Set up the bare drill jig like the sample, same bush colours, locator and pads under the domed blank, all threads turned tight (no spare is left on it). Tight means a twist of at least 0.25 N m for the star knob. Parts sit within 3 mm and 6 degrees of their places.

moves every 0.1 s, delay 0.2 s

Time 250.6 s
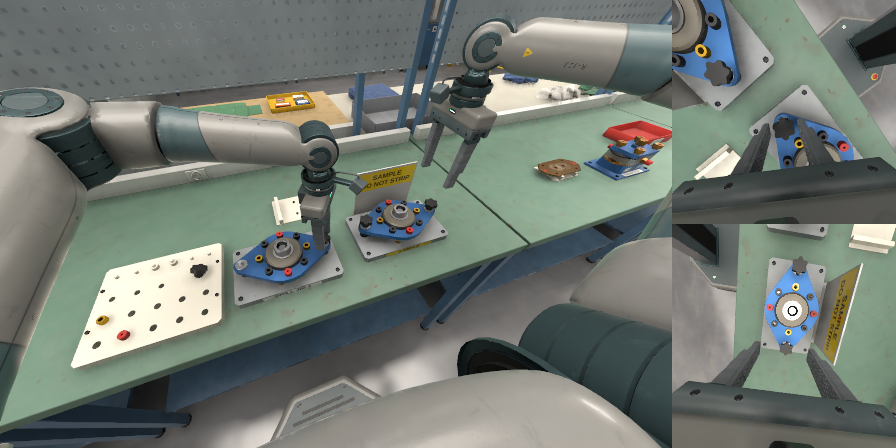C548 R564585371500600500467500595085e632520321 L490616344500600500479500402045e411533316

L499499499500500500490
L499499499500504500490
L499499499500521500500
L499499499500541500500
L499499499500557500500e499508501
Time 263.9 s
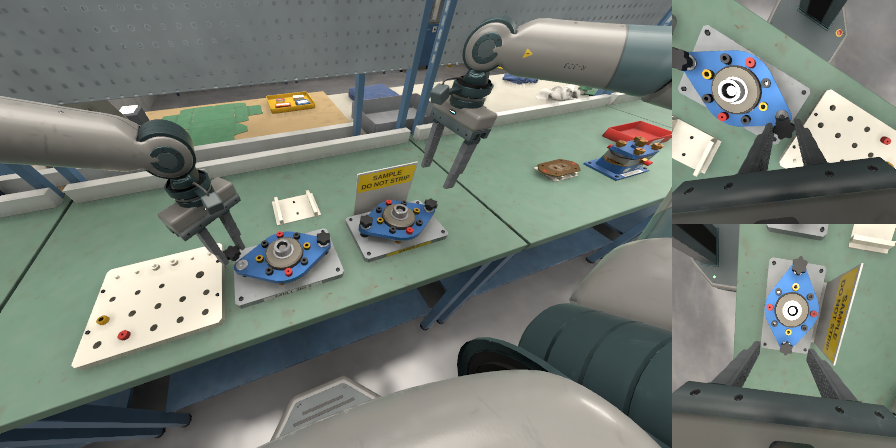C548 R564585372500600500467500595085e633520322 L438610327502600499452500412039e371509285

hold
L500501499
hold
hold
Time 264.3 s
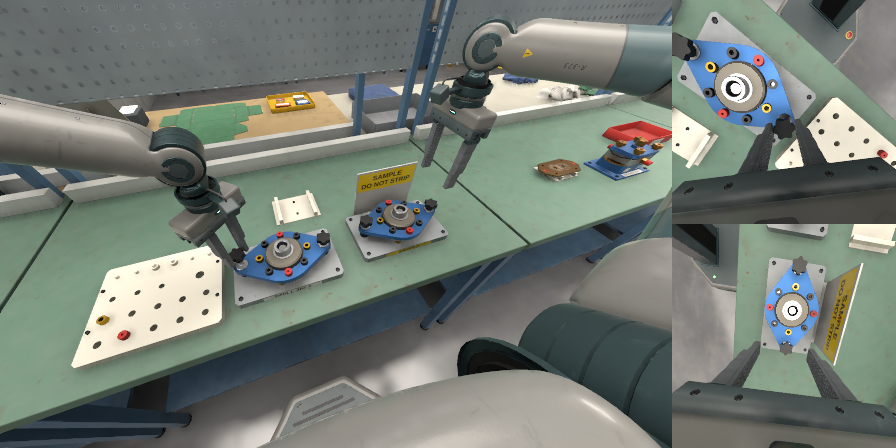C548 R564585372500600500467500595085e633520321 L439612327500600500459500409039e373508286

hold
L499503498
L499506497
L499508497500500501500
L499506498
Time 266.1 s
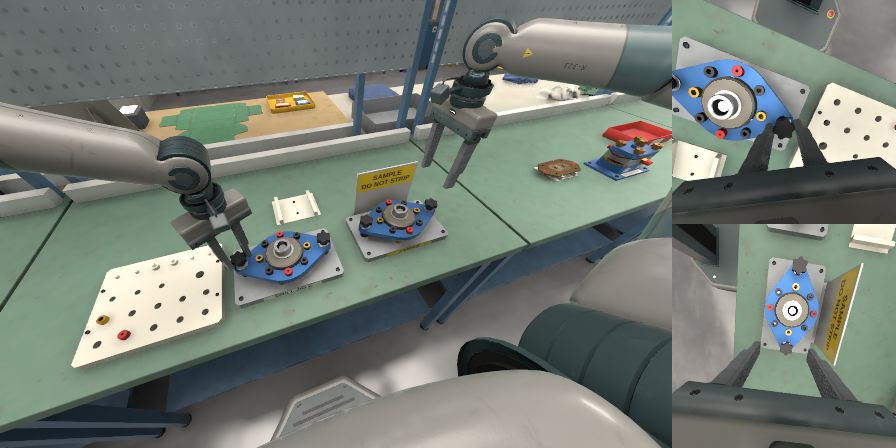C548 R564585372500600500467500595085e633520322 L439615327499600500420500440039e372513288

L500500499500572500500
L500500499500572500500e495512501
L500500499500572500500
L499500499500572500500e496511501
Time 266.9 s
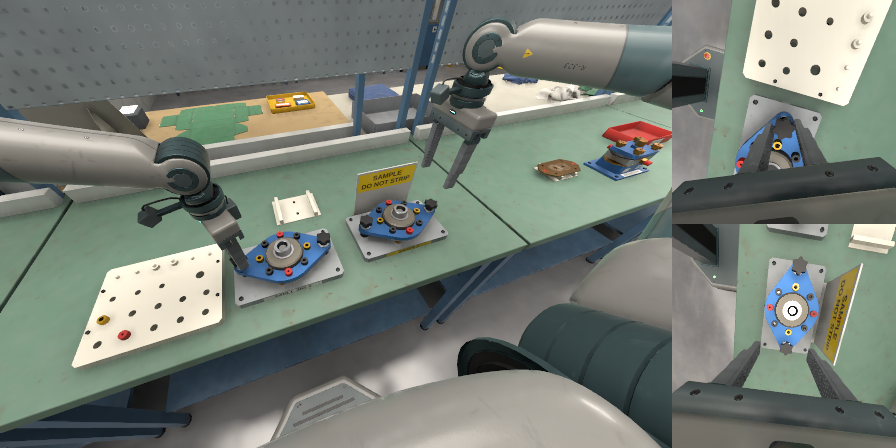C548 R564585372500600500467500595085e633520322 L440615326500600501439500579039e369519288

L499500499500572501500
L499500500500572501500
L499500500500572501500e498509502
L499500500500572500500
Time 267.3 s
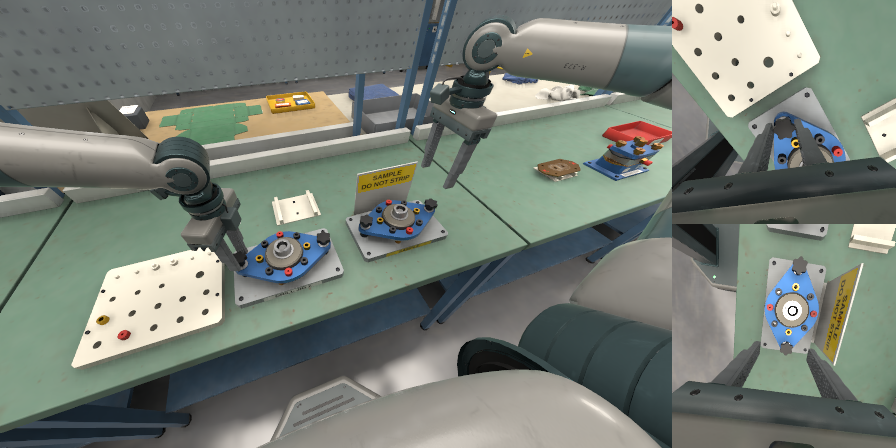C548 R564585372500600500467500595085e633520322 L440615326500600500517500598039e368522288

L499500500501572500500e499507501
L499500500501572500500
L499500500501573500500
L499500500501573500500e499507501
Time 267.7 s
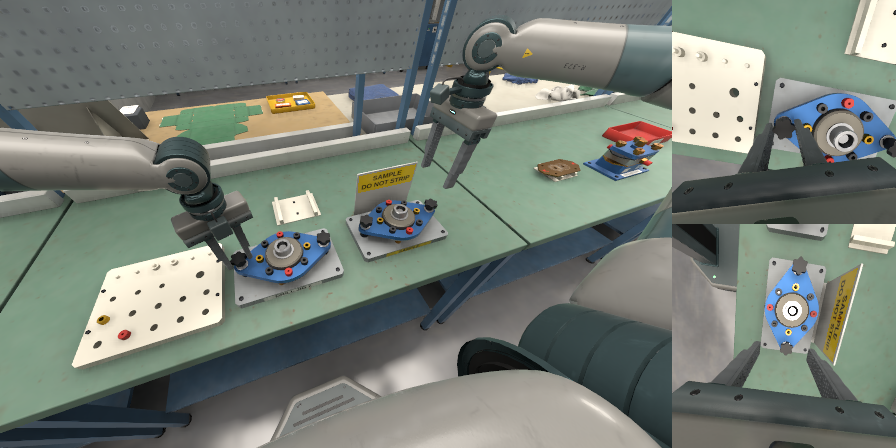C548 R564585372500600500467500595085e633520322 L440615326500600500590500545039e367526288

L499500500501572500500
L499500500501570500500
L500500500501560500500
L500500500501547500500e500504501
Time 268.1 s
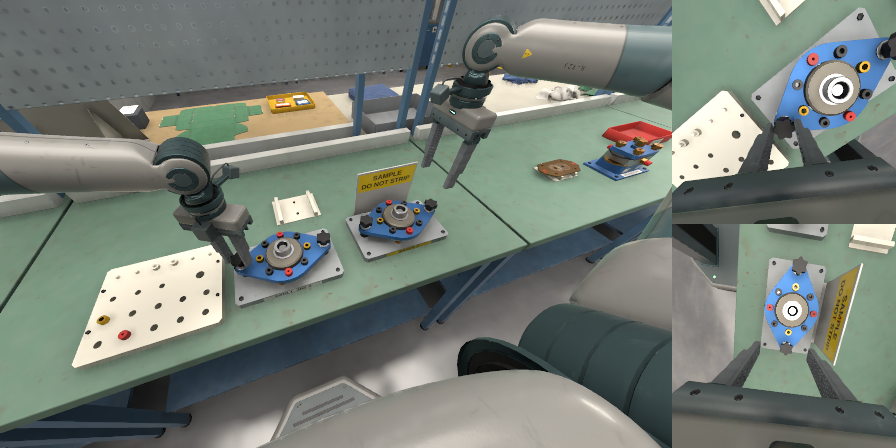C548 R564585372500600500467500595085e633520322 L439615326500600500593500463039e366528288

L500500500501531500500
L500500500501518500512
hold
hold
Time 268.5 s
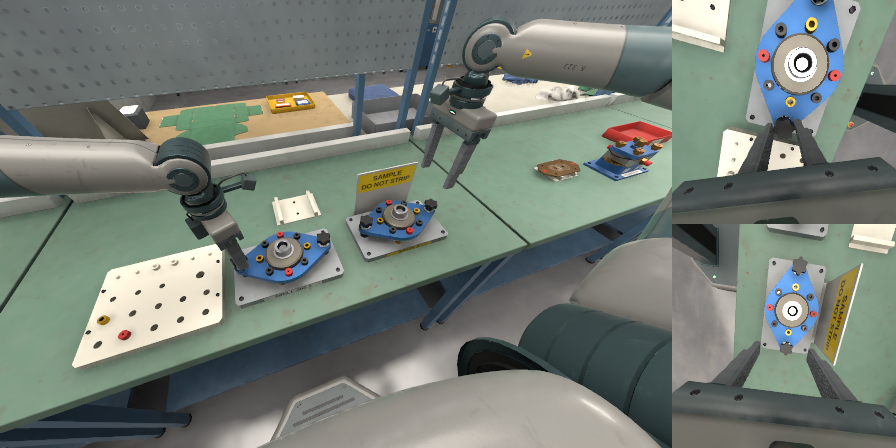C548 R564585372500600500467500595085e633520322 L440615326500600500564500423039e366529289

hold
L499499498500497500500
L499499498500478500500
L499499498500457500500e501497500
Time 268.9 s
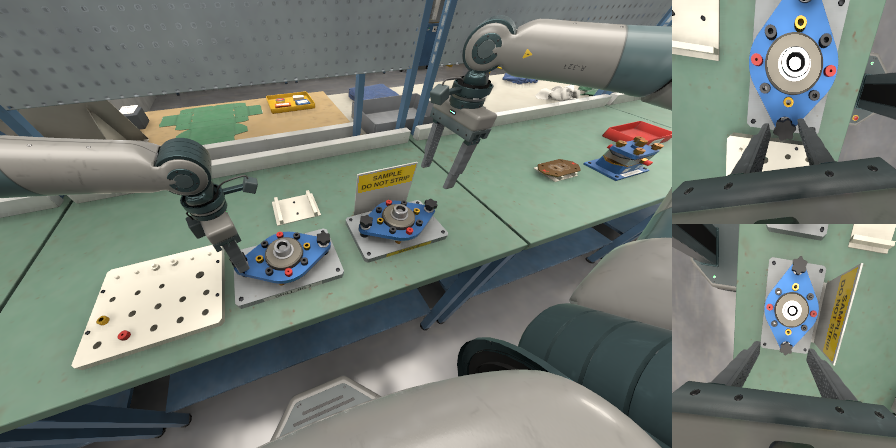C548 R564585372500600500467500595085e633520321 L440616327500600500559501419051e366529288

L500499499500440500500
L500499499500434500500e501494500
L500499499500432500500
L499499499500432500500e501494500
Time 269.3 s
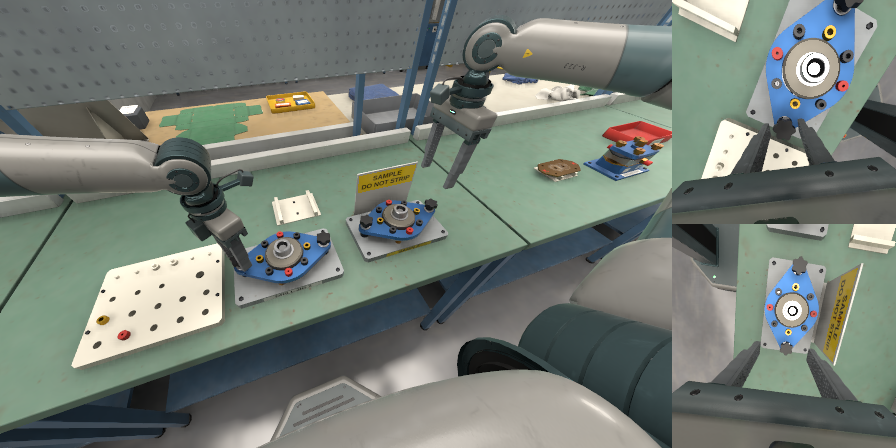C548 R564585372500600500467500595085e633520321 L440615326500600500584500447051e366528288

L499500499501432500500
L499499499501432500500e502493500
L500499499500432500500
L500499499500432499500e503492500
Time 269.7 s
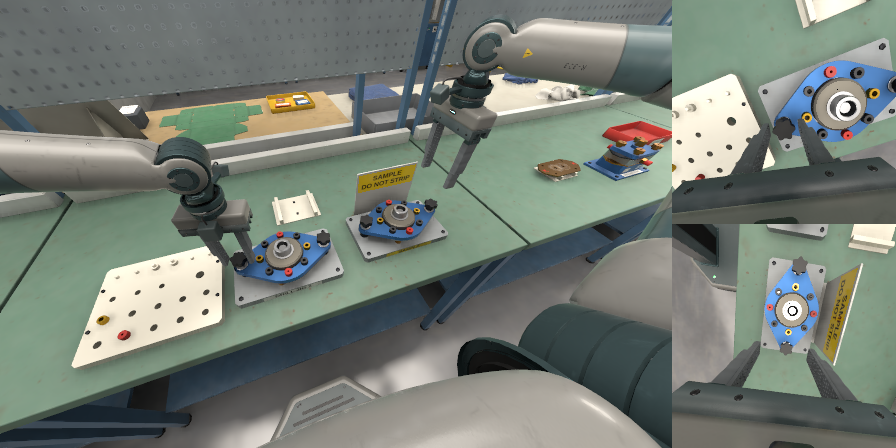C548 R564585372500600500467500595085e633520321 L440615327500600500598500522051e367526288

L500500499500432499500
L499500498500432500500
L499499498500432500500e504492501
L500499498500432500500
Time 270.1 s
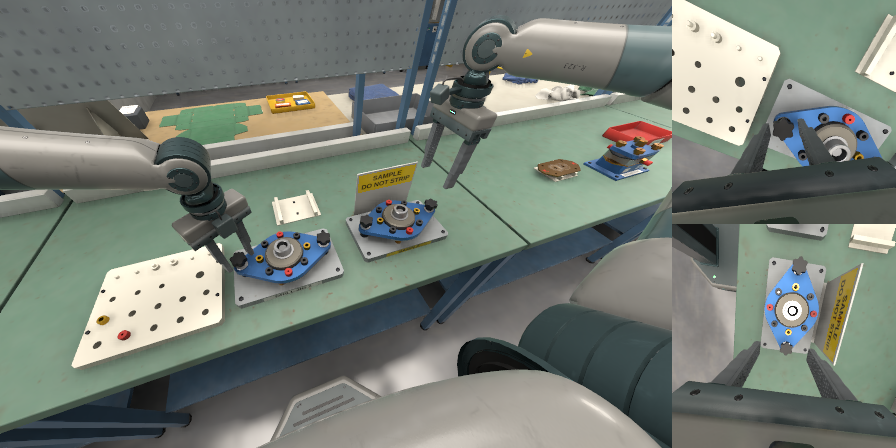C548 R564585372500600500467500595085e633520321 L440615327500600500545500589051e367523288

L500499499500432500500
L500500498500431500500e504492501
L499499499500431500500
L499499499500432500500
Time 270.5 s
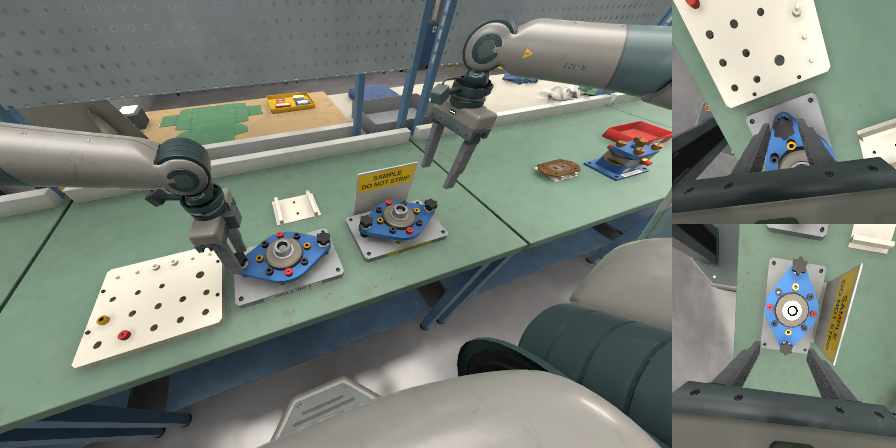C548 R564585372500600500467500595085e633520322 L440616327500600500468500595051e369521288

L499499499500432500500e505491501
L499499499500432499500
L500499499500432499500
L500499499500432499500e505490500
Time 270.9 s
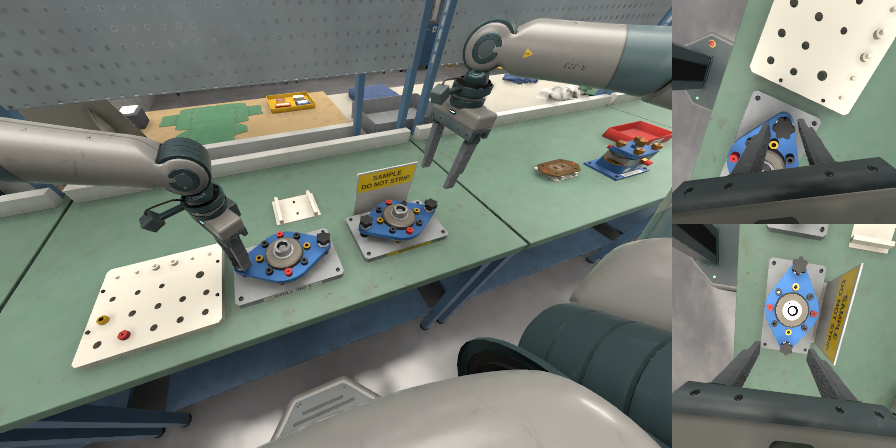C548 R564585372500600500467500595085e633520321 L440616327499600500415499553051e370518288

L499500498500432500500
L499499499500432500500
L499499498500432500500e506490501
L500499499500432500500
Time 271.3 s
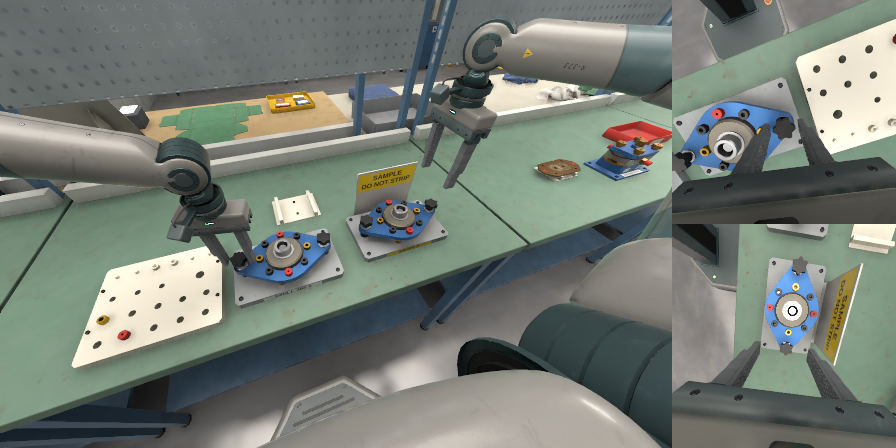C548 R564585372500600500467500595085e633520321 L440616327500600500405500468051e372514288

L500499499500431500500
L500499499500433500500e508489501
L500499499501442499500
L499499498501455500500
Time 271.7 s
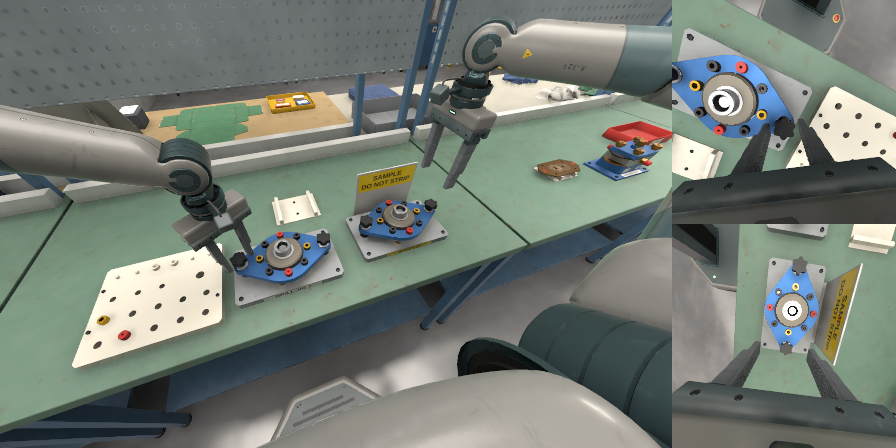C548 R564585372500600500467500595085e633520322 L440616327500600500448500415051e373511288

L499499498500470500500
L499499498500483500500
L499500499500492500500
hold
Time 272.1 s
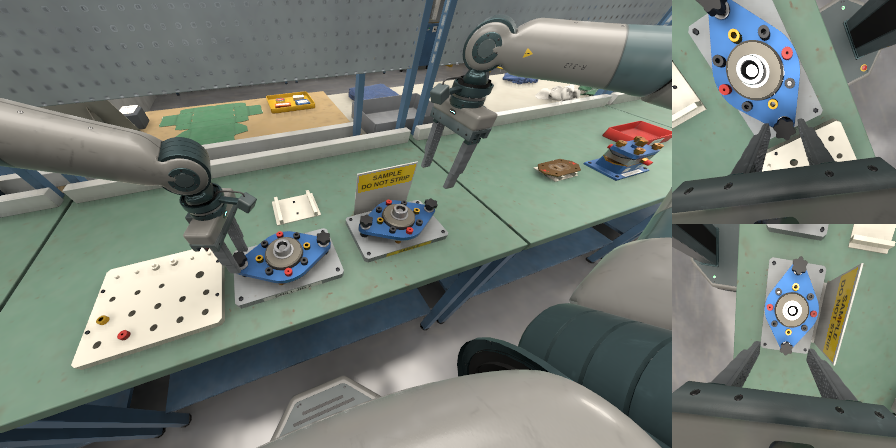C548 R564585372500600500467500595085e633520322 L439615327499600500506500400051e375508288

hold
hold
L500499499500500499460
L500499499500500499460
L500499499500500500460
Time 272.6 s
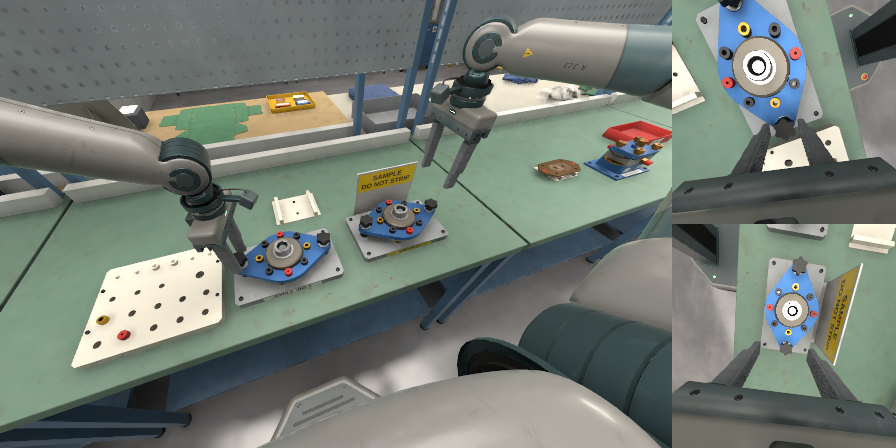C548 R564585372500600500467500595085e633520321 L439615327499600500510500401051e375508288

hold
L499499498500500500460
L499499500500500500490
L499499500501504500490
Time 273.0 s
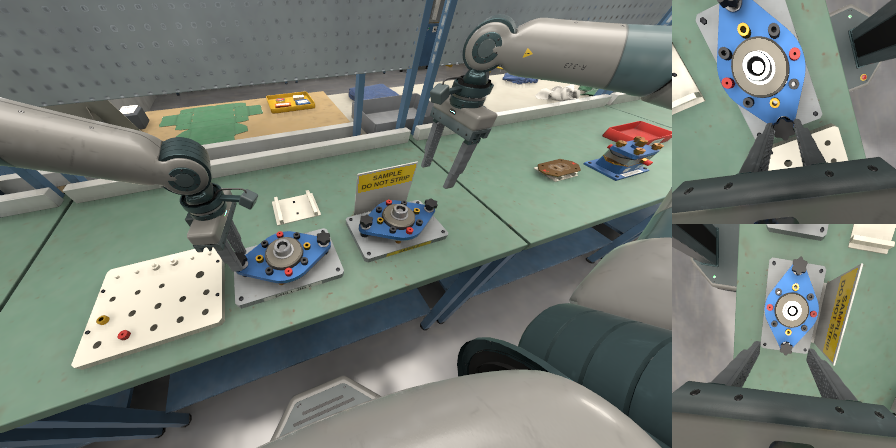C548 R564585372500600500467500595085e633520322 L440615327500600500510500401037e375508288

L499499500501523500490e499503501
L499499500501545500500
L499499500500563500500
L499499500500570500500e493514501
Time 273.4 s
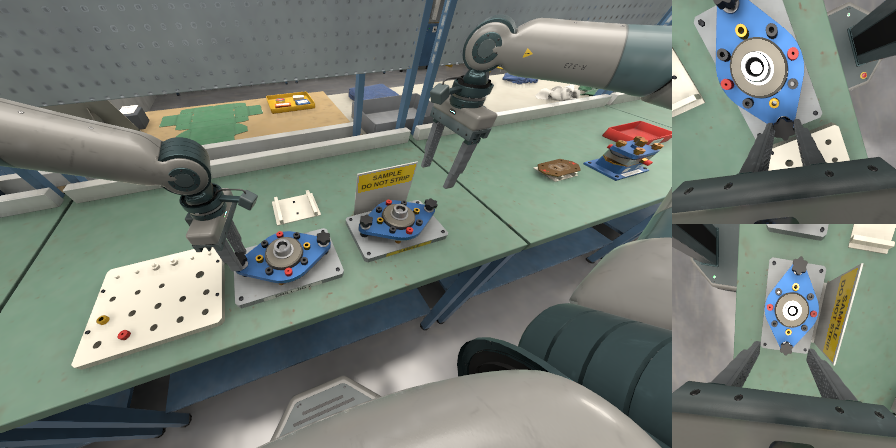C548 R564585372500600500467500595085e633520322 L439615326500600500504500400037e375508288

L499499500501572500500
L499499500501573500500e495512501
L499499500501573500500
L499499500500573500500
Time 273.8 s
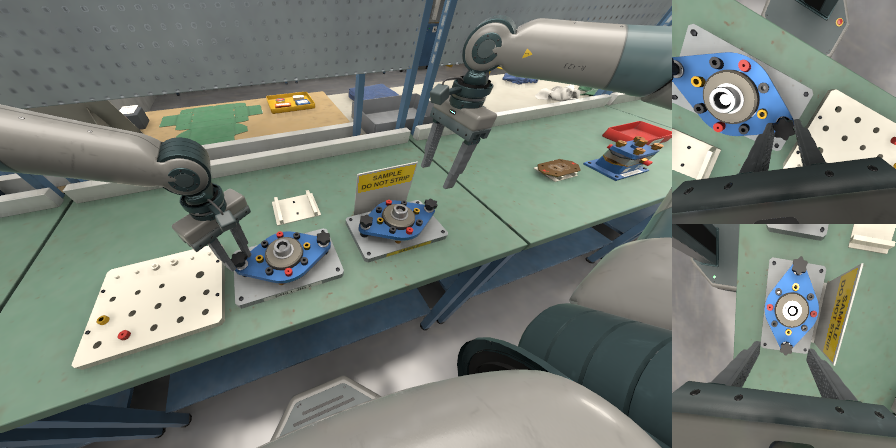C548 R564585372500600500467500595085e633520322 L439615326500600500428500431037e372513288

L500499500501573500500e495512501
L500499500501573500500
L500499500501572500500
L500499500501572500500e497510501
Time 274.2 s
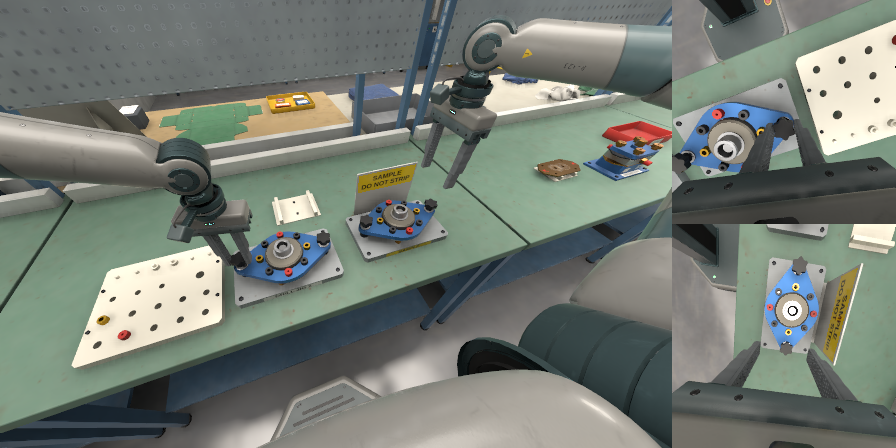C548 R564585372500600500467500595085e633520322 L440616326500600500400500508037e370517288

L499499500501572500500
L499499500501573500500
L499499500501573500500e498510501
L500499500501573500500
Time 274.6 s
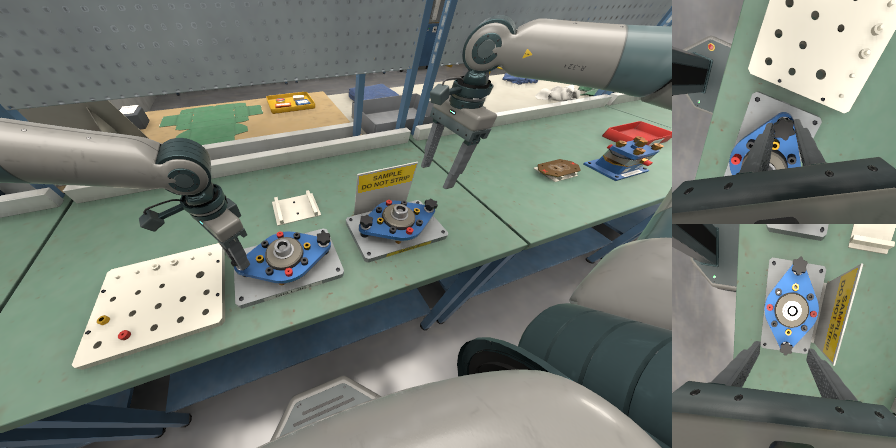C548 R564585372500600500467500595085e633520322 L440616326500600500438500579037e369520288

L500499500501572500500
L500499500501572500500e498509501
L500499500501572500500
L500499500501572500500e497507500
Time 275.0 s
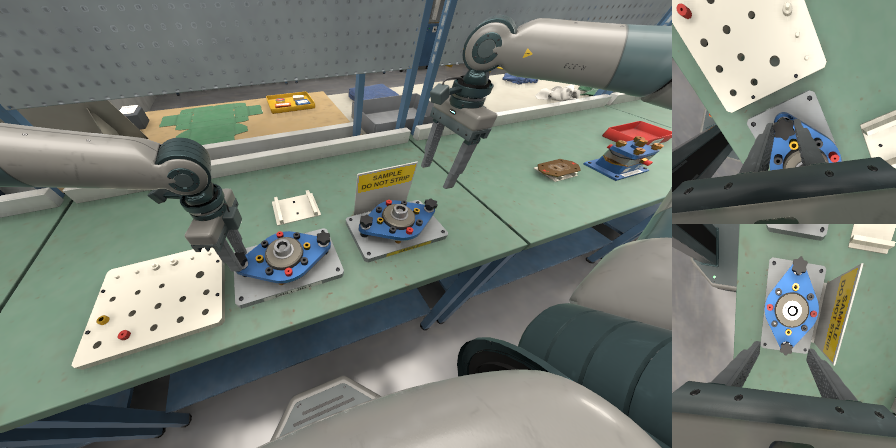C548 R564585372500600500467500595085e633520322 L440616326500600500517500599037e368523288

L500499499501572500500
L500499499500572500500e498508501
L500499499500572500500
L500499499500571500500e497507500
